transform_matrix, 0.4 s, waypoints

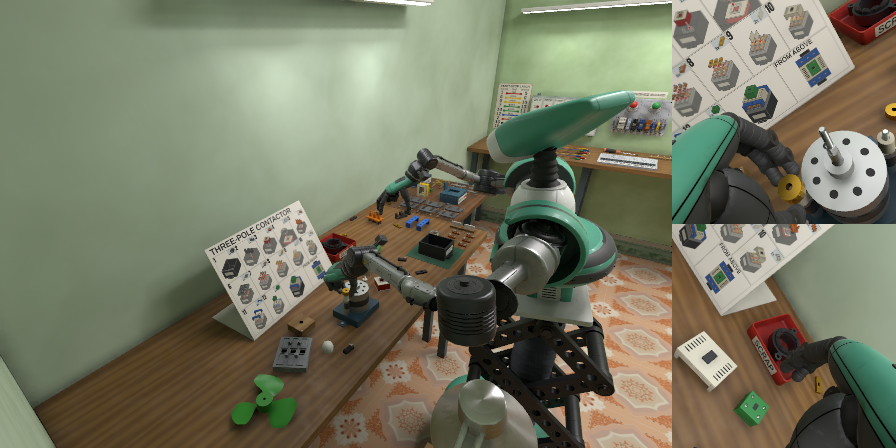R 493 -170 1008, 1 0 -100, 94 34 0, 88, tips 15 -5 125, 24 98 125, 7 98 126, -10 40 66, -21 39 59. L 506 234 916, -4 -19 -98, -96 27 -2, 23, tips 14 -27 124, 25 -64 126, 5 -65 125, -10 -43 56, -22 -41 51. Base. Camera 112 1028 1578, 42 -79 -44, -89 -45 -4
right matrix: -0.341 0.940 0.006 0.493 0.940 0.341 -0.003 -0.170 -0.004 0.005 -1.000 1.008; gripper: 0.088; thumb: 0.015 -0.005 0.125; index: 0.024 0.098 0.125; middle: 0.007 0.098 0.126; ring: -0.010 0.040 0.066; little: -0.021 0.039 0.059
left matrix: -0.272 -0.962 -0.039 0.506 -0.942 0.274 -0.192 0.234 0.196 -0.015 -0.981 0.916; gripper: 0.023; thumb: 0.014 -0.027 0.124; index: 0.025 -0.064 0.126; middle: 0.005 -0.065 0.125; ring: -0.010 -0.043 0.056; little: -0.022 -0.041 0.051
base: 0.000 0.000 0.000

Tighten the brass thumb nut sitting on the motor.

right matrix: -0.341 0.940 0.006 0.493 0.940 0.341 -0.003 -0.169 -0.005 0.004 -1.000 1.008; little: -0.021 0.040 0.059
left matrix: 0.464 -0.885 -0.037 0.507 -0.872 -0.449 -0.192 0.234 0.153 0.122 -0.981 0.917; gripper: 0.022; index: 0.024 -0.062 0.125; middle: 0.005 -0.064 0.125; little: -0.021 -0.040 0.053
base: 0.000 0.001 0.000
